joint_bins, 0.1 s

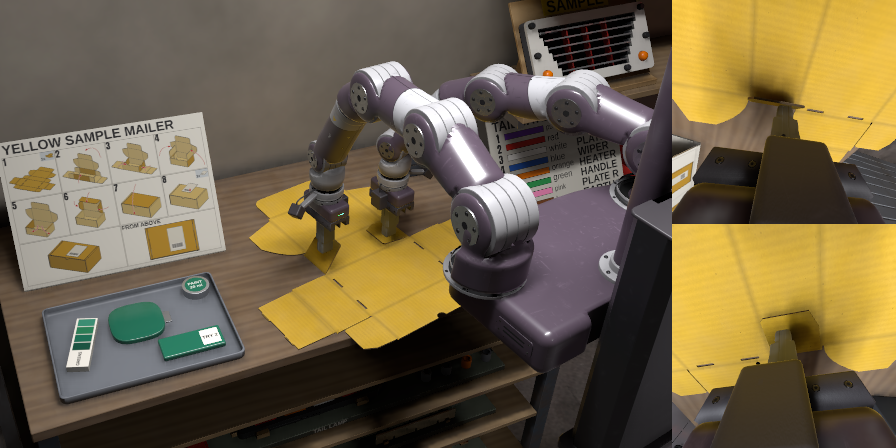R joints -20 81 10 50 0 40 -73, 546 -14 872, 0 0 -100, 100 5 0, 0. L joints -3 66 14 69 0 31 -83, 534 165 909, -1 0 -100, -100 -6 1, 0. Torso joints 868. Base. Camera -667 990 2050, 65 -46 -60, -56 -83 3

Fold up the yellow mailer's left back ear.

128 128 128 128 128 128 128 0 125 134 127 123 128 128 131 0 128 128 128 128
